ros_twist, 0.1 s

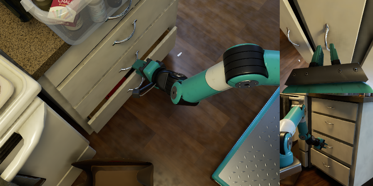R 785 184 81, 87 1 -50, 50 0 87, 22. Camera 457 502 1171, 23 -21 -95, -76 -65 -4

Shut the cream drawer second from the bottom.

twist: {linear: {x: -0.101, y: 0.004, z: 0.060}, angular: {x: 0.00, y: 0.00, z: 0.00}}
gripper: {position: 0.062}
